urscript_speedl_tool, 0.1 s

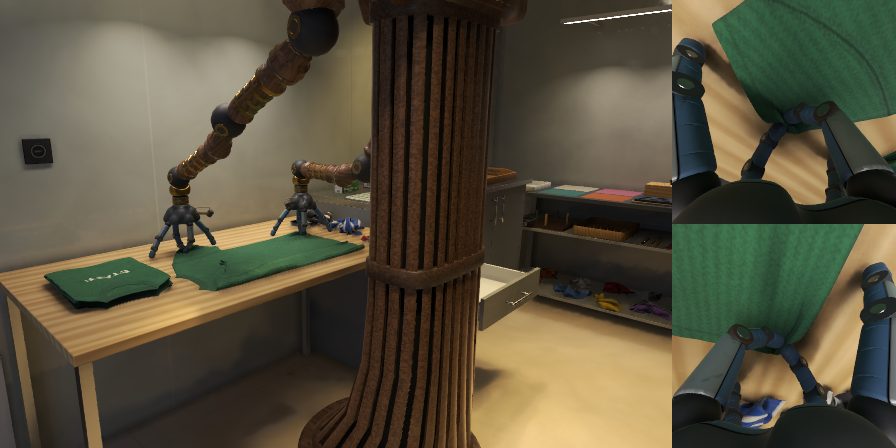R -151 502 2044, 0 100 0, -27 0 96, 0, tips 0 -13 173, 128 0 171, 0 5 168, -129 0 170. L -588 504 1770, 0 100 0, 72 0 -70, 0, tips 0 13 174, 129 0 170, 0 -6 169, -128 0 170. Base. Camera 1319, 0 22 98, 100 0 0

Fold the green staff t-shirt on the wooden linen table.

speedl(in_tool([0.000, 0.000, 0.000, 0.00, 0.00, 0.00]), a=5) # right
rq_move(255) # right
set_thumb([0.000, 0.012, -0.006]) # right
set_index([-0.029, 0.000, 0.016]) # right
set_middle([0.000, -0.014, -0.007]) # right
set_ring([0.028, 0.000, 0.014]) # right
speedl(in_tool([0.000, 0.000, 0.000, 0.00, 0.00, 0.00]), a=5) # left
rq_move(255) # left
set_thumb([0.000, -0.018, -0.006]) # left
set_index([-0.029, 0.000, 0.014]) # left
set_middle([-0.001, 0.018, -0.015]) # left
set_ring([0.027, 0.000, 0.013]) # left
set_base([0.000, 0.000, 0.00])
